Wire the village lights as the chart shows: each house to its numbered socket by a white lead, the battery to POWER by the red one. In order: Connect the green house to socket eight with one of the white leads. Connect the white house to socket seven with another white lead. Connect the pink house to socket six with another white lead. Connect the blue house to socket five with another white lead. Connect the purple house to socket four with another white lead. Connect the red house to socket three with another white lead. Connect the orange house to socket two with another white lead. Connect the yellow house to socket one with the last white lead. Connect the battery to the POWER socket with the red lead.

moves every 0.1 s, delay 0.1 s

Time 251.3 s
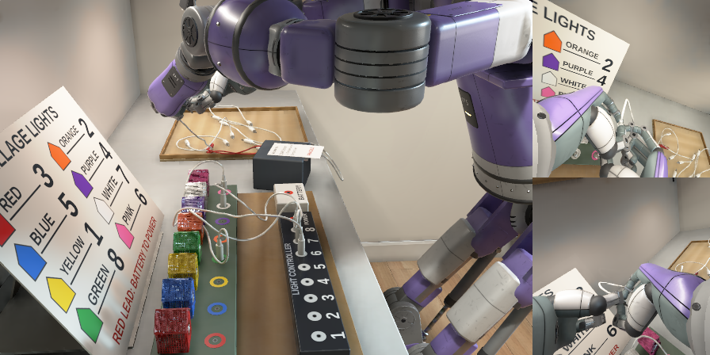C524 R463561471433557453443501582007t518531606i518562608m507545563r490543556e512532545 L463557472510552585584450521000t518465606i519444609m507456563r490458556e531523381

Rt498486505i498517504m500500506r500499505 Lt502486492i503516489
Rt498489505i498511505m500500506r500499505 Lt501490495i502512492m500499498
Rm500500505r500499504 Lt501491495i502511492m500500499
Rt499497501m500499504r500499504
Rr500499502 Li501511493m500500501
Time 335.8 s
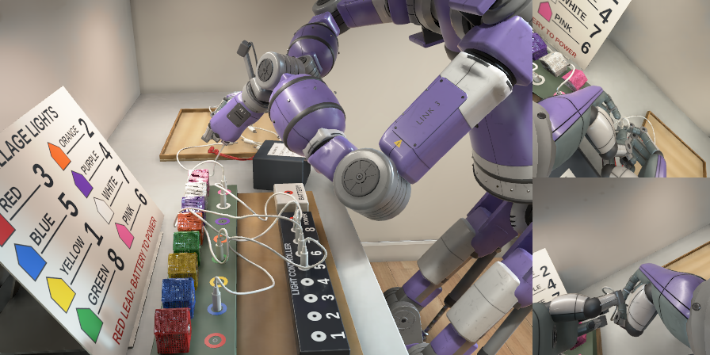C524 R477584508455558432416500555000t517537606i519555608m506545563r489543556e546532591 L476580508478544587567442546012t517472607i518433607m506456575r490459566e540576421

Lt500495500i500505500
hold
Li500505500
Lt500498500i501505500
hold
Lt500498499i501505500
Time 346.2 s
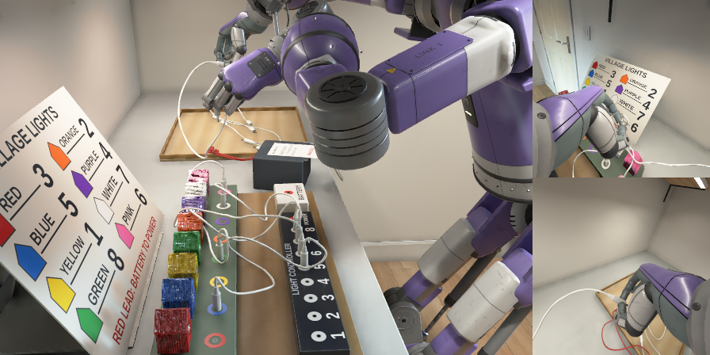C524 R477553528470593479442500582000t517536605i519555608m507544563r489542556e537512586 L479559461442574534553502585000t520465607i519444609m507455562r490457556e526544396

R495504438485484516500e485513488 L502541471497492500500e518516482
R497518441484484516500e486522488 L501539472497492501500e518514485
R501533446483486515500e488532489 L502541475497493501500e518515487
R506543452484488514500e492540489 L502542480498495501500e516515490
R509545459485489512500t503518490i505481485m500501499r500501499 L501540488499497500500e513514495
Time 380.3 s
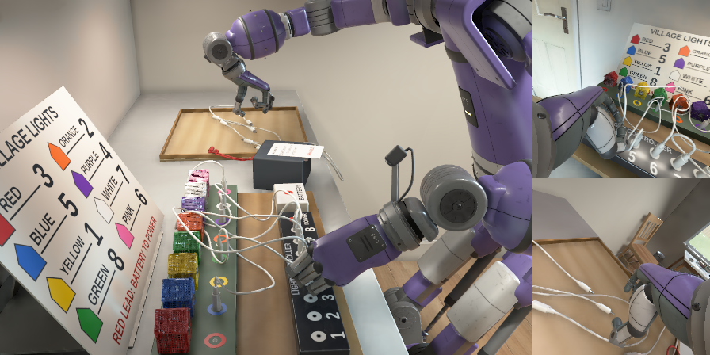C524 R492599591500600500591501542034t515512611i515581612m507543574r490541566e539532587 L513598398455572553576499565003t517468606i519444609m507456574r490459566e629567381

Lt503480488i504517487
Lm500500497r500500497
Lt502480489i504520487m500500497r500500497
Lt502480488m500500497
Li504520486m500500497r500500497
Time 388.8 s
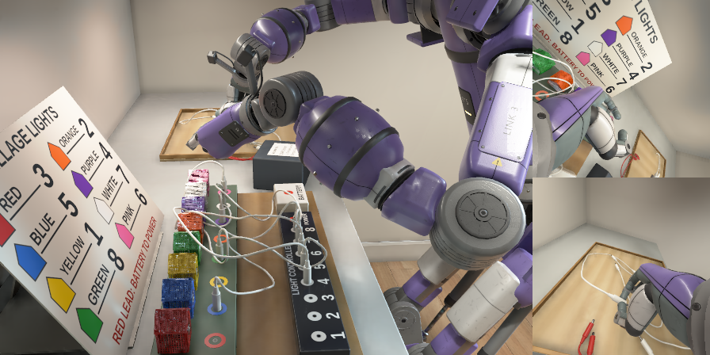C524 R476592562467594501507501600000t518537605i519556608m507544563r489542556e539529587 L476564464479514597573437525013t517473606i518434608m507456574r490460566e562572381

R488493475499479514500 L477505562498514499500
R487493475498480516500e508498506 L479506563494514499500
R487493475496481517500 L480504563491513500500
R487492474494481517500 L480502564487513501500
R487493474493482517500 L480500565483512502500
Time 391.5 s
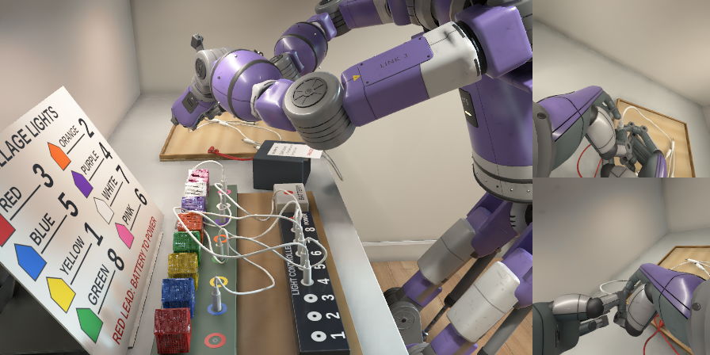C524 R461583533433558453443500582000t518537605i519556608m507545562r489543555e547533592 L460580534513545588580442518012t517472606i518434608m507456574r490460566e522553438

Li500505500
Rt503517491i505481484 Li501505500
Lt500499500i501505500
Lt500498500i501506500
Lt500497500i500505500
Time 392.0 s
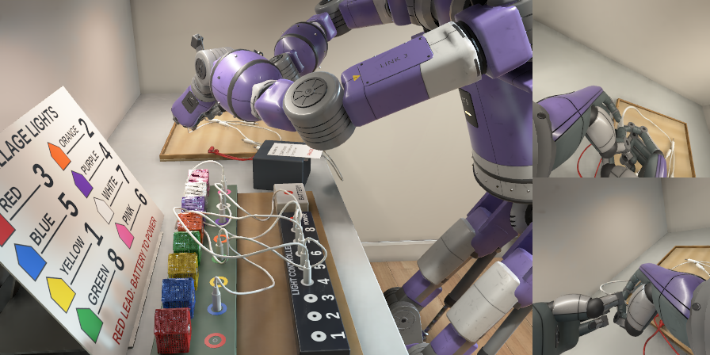C524 R461583533433558453443500582000t518537605i519556607m507545562r489543555e547533592 L460580534513545588580442518003t517467607i519442608m507456574r490460566e522553438

Lt500500499i500501499
Lt501493496i501507495m500500499r500500499
Lt502485491i503514489m500500497r500500497
Lt503480488i505519486
Lm500500497r500500497
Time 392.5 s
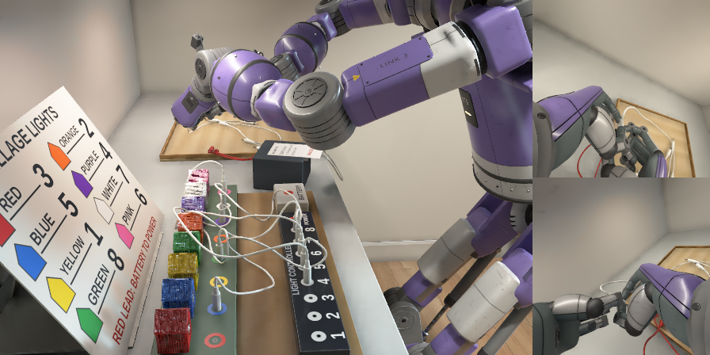C524 R461583533433558453443500582000t518537605i519556607m507545562r489543555e547533592 L460580534513545588580442518001t517466606i519444608m507456573r490460565e522553438

Lt502479488i504520486m500500497r500500497
Lt503479487m500500497
Lm500500497r500500497
Li505520485m500500497r500499497
Lt502484490i503516489r500500498
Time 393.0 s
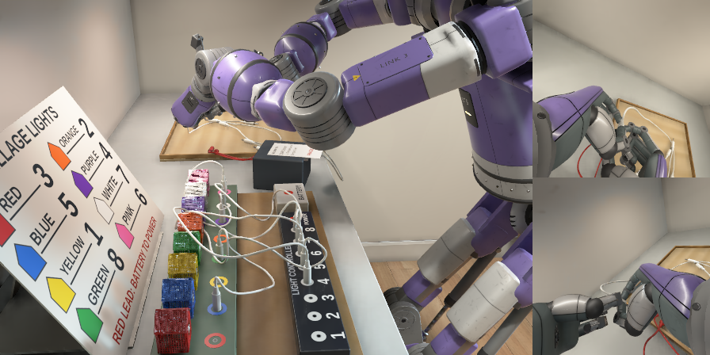C524 R461583533433558453443500582000t518537605i519556607m507545562r489543555e547533592 L460580534513545588580442518000t517466607i519444609m507456567r490459559e522553438

Lt501494497i501506497m500500501r500500501
Lt500501500i500499500e498496498
Lt500502500r500500502
Rt502517492i505481484 Lt500503500i500498500
Lt500503501i500498500
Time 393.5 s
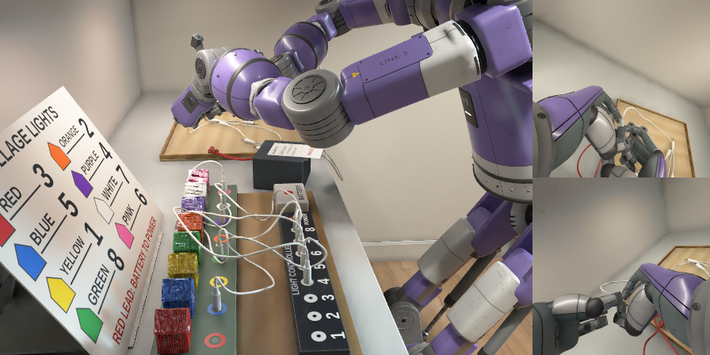C524 R461583533433558453443500582000t518537605i519556607m507545562r489543555e547533592 L460580534513545589580442518003t517467606i519443609m507456568r490459561e521552437

Lt500505501i499493500m500500501r500500501
Lt500503500i499493499m500500504r500500503
Lt500500499i499495499m500501505r500500504
Li500499499r500500504
Lm499500503
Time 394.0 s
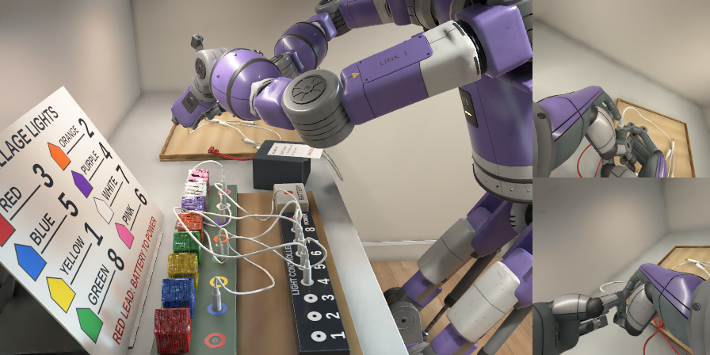C524 R461583533433558453443500582000t518537605i519556607m507545562r489543555e547533592 L460580534513545588580442518009t517471607i518436608m507457572r490459564e521552437

hold
Le498496498
L500500501501500499500
L499500501501499499500e497494498
hold
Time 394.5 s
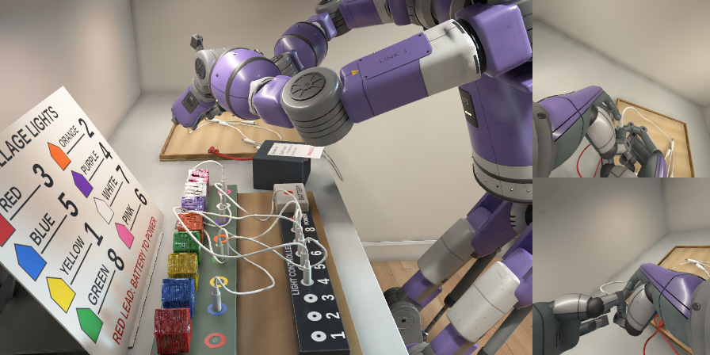C524 R461583533433558453443500582000t518537605i519556607m507545562r489543555e547533592 L460580535513544589579441518008t517470606i518436608m506456574r490459566e520550437

hold
hold
Lt500496500i500505500
hold
Lt500496500i500505500
Li501505500
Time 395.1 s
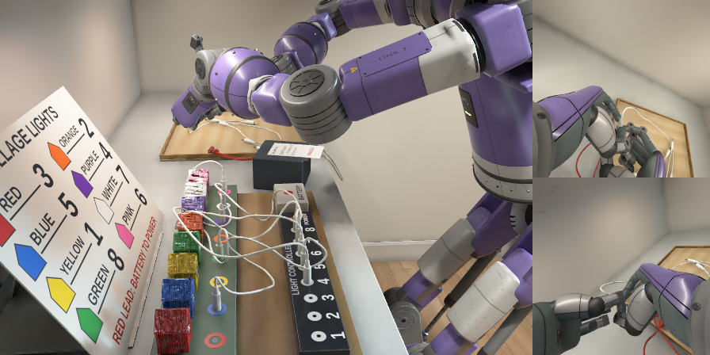C524 R461583533433558453443500582000t518537606i519556607m507545562r489543555e547533592 L460580535512544589579441518004t517467606i518440608m506456574r490459566e520550436

Lt500503500i501505500
Li501505500
Lt500498498i500503498
Lt502488494i502510493m500500498r500500498
Lt502480490i503515488m500500497r500500497
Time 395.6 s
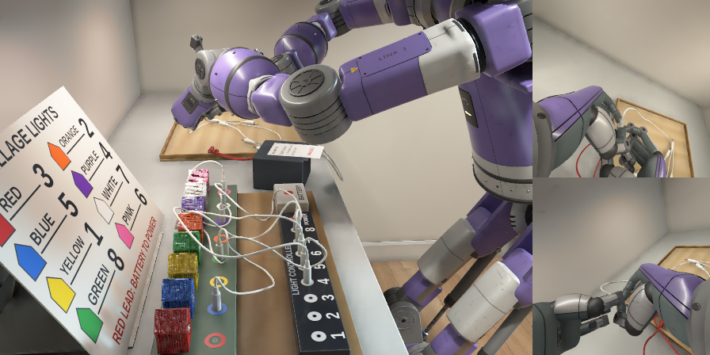C524 R461583533433558453443500582000t518537606i519556607m507545562r489543555e547533592 L460580535512544589579441518002t517467606i519444608m506456574r490459566e520550436

Lt503480489i504517487
Lt502481490i502517488m500500497r500500497
Lt501486493i502514492m500500497r500500497
Lt501490495i502510494m500500497
Lt501491496i501509495m500500497r500500497
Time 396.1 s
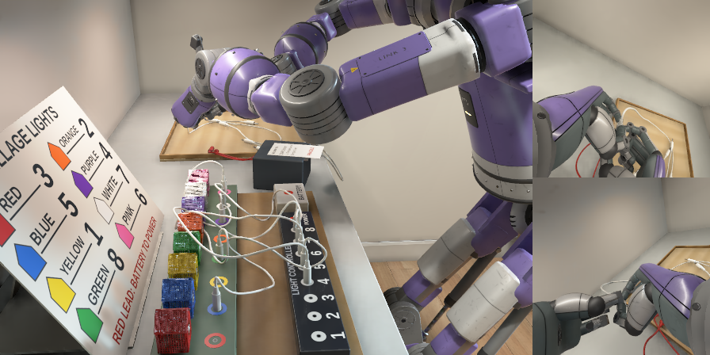C524 R461583533433558453443500582000t518537606i519556607m507545562r489543555e547533592 L460580535512544589579441518000t518465606i519445608m506456569r490459561e520550437

Lt501491495m500500497
Lm501500497r500499497
hold
Lm500500497r500499498
Lt501493497i502507496m500500498
Lt500498499i500502499m500500501r500500501
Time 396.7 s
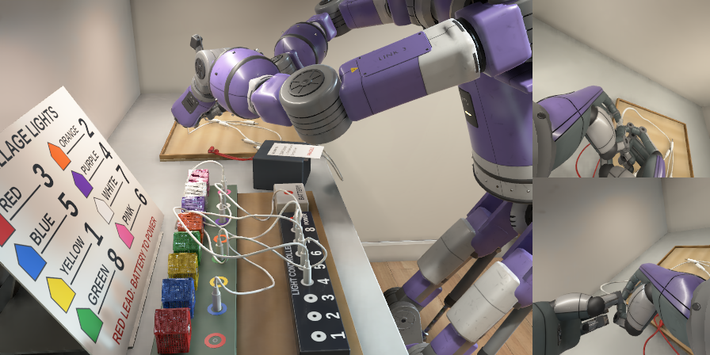C524 R461583533433558453443500582000t518537606i519556607m507545562r489543555e547533592 L460580535512544589579442518000t517465606i519445608m507456564r490458557e520550437

Lt500501500i500499500m500500502e498495498
Lt500502500
Lt500503500i500498500
Lt500503500i500498500
Lt500506500i499491499m500500502r500501502
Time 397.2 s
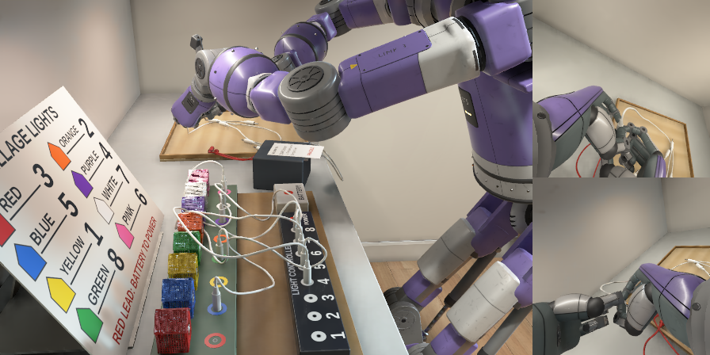C524 R461583533433558453443500582000t518537606i519556607m507545562r489543555e547533592 L460580535512544589579442518004t517468606i518443608m507456566r490458558e520548436

Lt500506501i499491499m500500505r500501505
Lt500503500m500500506r500501506
Rt501516492i505481483 Lm500500506r500501505
Lr500500503
L500499500r500500502
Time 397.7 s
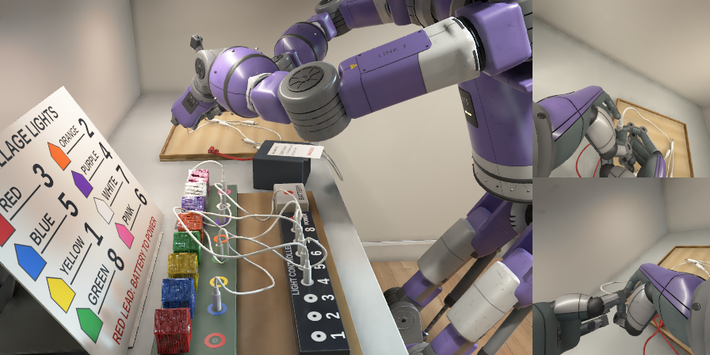C524 R461583533433558453443500582000t518537606i519556607m507545562r489543555e547533592 L460580535512544589579441518013t517473606i518433607m507456572r490460564e520548436

L500498499m500500501e498495497
L499491493r500500501e496492491
L498485487
L498481483500501501500
L498483484
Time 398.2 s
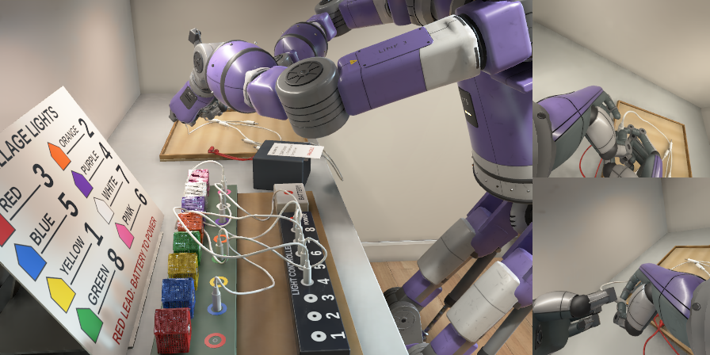C524 R461583533433558453443500582000t518537606i519556607m507545562r489543555e547533592 L460575530512544589579442518013t517473606i518433607m507456574r490460566e518546431

L498489491
hold
L500500500
hold
hold
hold
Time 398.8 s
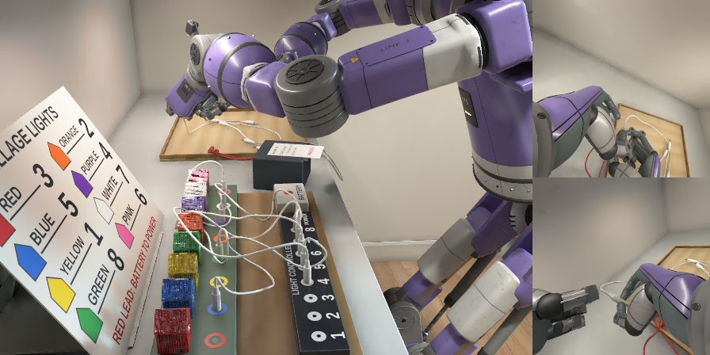C524 R461583533433558453443500582000t518537606i519556607m507545562r489543555e547533592 L459572528513544589580442517013t517473606i518433607m507456574r490460566e518545429

L501512509499501498500
L502521518498502496500
L503521518e501501521
L502514512e500498512
L501506504500500500500
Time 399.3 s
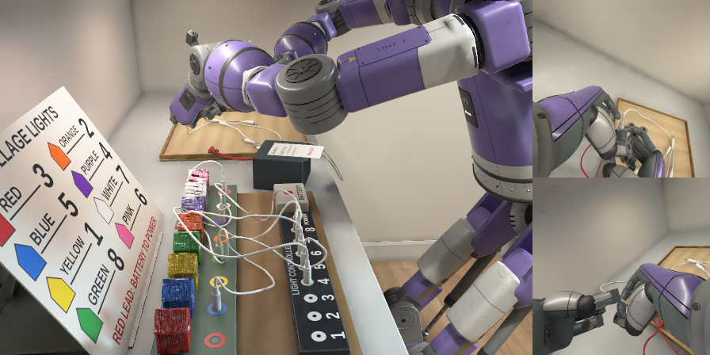C524 R460583533433558453443500582000t518537606i519556607m507545562r489543555e547533592 L460579534516545588578440517013t517473606i518433607m507456574r490460566e518545435

hold
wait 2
Lt500497500i500502500
Lt500495500i500505500
hold
Li500505500
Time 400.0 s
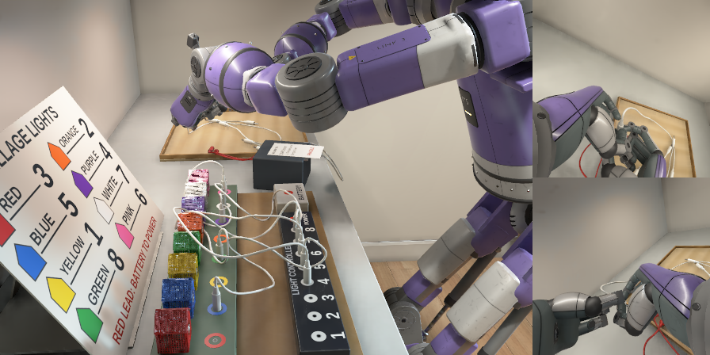C524 R461583533433558453443500582000t518537606i519556607m507545562r489543555e547533592 L460580534516545588578439517009t517470606i518436608m507456574r490460566e518545436

Li500505500
Lt500499500i500505500
Lt500498500i500505500
Lt500497500i500505500
Lt500496500i501505500
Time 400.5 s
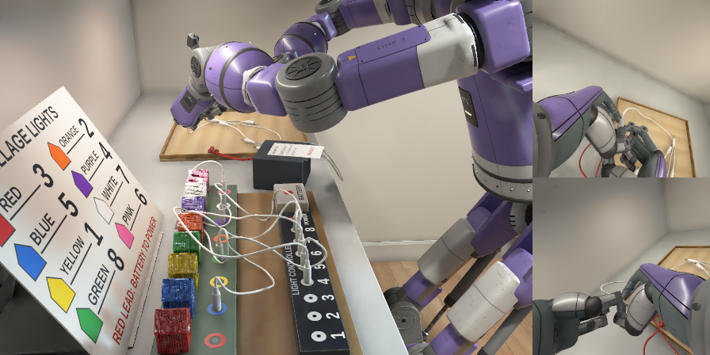C524 R461583533433558453443500582000t518537606i519556607m507545562r489543555e547533592 L460580534516545588578440517002t517467606i518443608m507456574r490460566e518545436

Lt501498498i501503498
Lt501490494i502510493m500500498r500500498
Lt503482488i504516487m500500497r500500497
L500500501t502480488i504518487m500500497
Lt503479487i505520486m500500497r500500497
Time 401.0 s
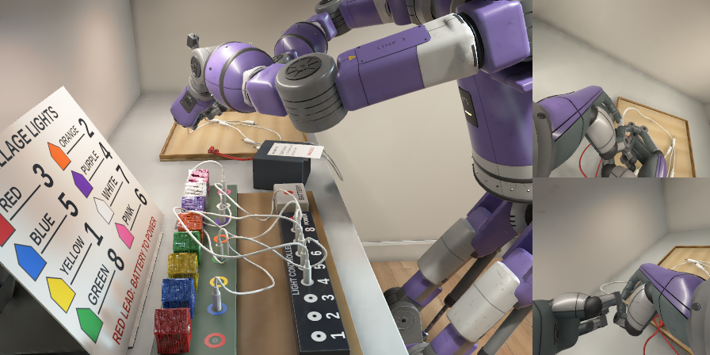C524 R461583533433558453443500582000t518537606i519556607m507545562r489543555e547533592 L460580534516545588578439517000t518466606i519444608m507456571r490460563e518545436

Lm500500497r500500497
Lm500500497
Lm500500497r500500497
Rt501512495i504484488
Rt500504498i501494496 Lm500500497r500499497
Rt500499500i500501500e502504500 Le498496499
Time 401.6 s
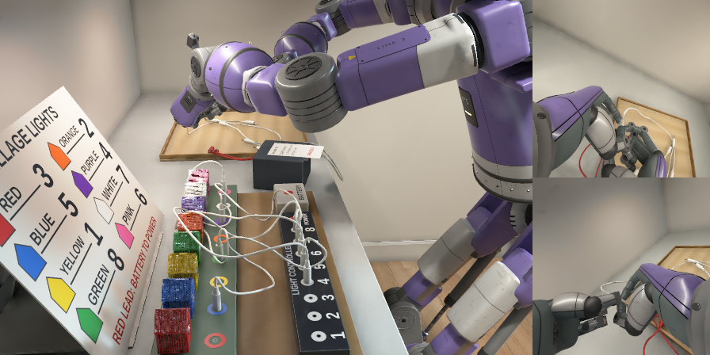C524 R461583533433558453443501582000t518536606i519556607m507545562r489543555e547533592 L460580534516545588578440517000t517465606i519444608m507456567r490460559e518545436

Rt500499500 Lm500500497r500499498
Rt500498500i500502500
Rt500498500i500502499
Rt500494500i499507500m500499502r500499502 Li505520485m500499499r500499499
Rt499489501i498513500m500499506r500499505
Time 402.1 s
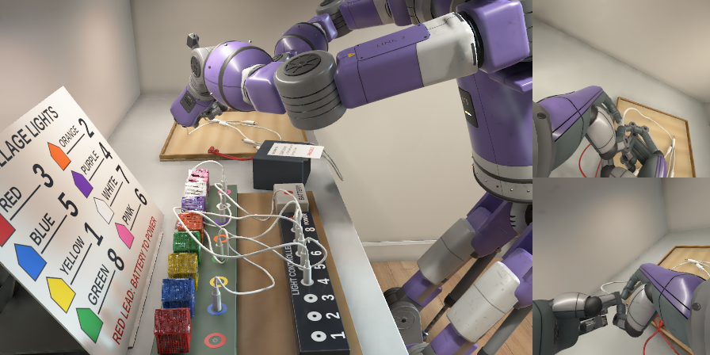C524 R461583533433558453443500582003t518534606i518559607m507545562r489543555e548534592 L460580534516545588578440517000t518465606i519444608m507456564r490458557e518544436

Rt499485501i498517500m500500507
Rt497484505i497517504m500500506r500499505
Rt498488504m499500506r501499505
Ri499506504m499499505
Rr501499504
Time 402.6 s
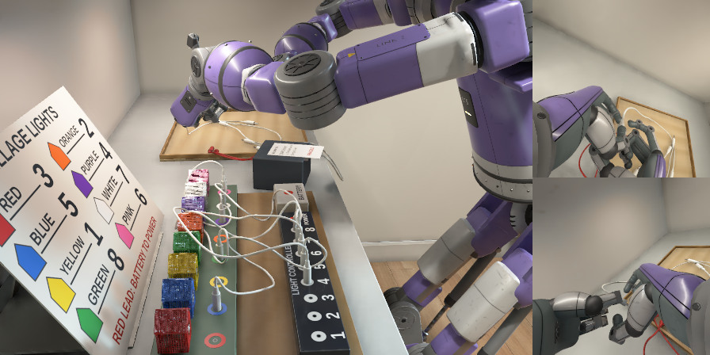C524 R461583533433558453443500582033t515514610i515581611m506544572r490541563e548534592 L460580534516545588578440517001t518465607i519444608m507455563r490458556e518544436

Rr500499502
hold
hold
Le498495499
hold
R502498501 L498499499e497492498
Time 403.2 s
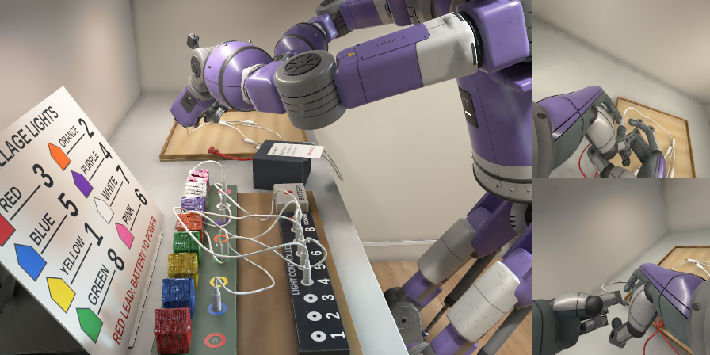C524 R461583533433558453443500582035t515512611i515582612m506544574r490540566e548534592 L460580534516545588578439517001t518466607i519444608m507455563r490458556e518543436

R512490509 L494499496e497491499
R523482520501502498500 L488498492e498491500
R526486534504510493500 L486496491498500502500e497490501
R524496543507517486500 L486495492496501505500e497490501
R519505548509522482500 L490494496494501510500e497489500
